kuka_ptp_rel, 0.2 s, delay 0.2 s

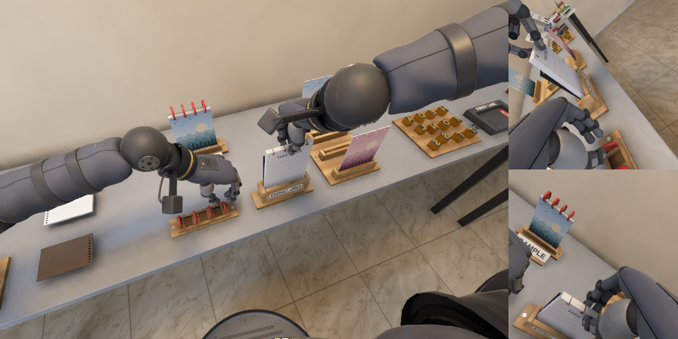R joints -45 136 45 137 61 -56 93, 443 -155 183, 3 -1 -100, 99 13 2, 5, tips 15 37 124, 24 56 125, 6 57 125, -10 43 56, -22 42 51. L joints 66 36 -80 115 73 -58 -4, 420 -2 65, 0 0 -100, -16 99 0, 13, tips 15 -32 125, 24 -60 125, 6 -60 125, -10 -40 66, -21 -40 59. Torso joints 651. Base. Camera 123 -16 555, 59 -12 -80, -20 -98 0

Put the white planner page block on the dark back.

R: PTP_REL {A1 -0.32, A2 0.22, A3 0.00, A4 -0.11, A5 -0.52, A6 0.04, A7 0.43}
R: GRIP(0.0)
L: PTP_REL {A1 -0.03, A2 0.08, A3 0.02, A4 -0.05, A5 0.11, A6 0.06, A7 -0.16}
L: GRIP(12.4)
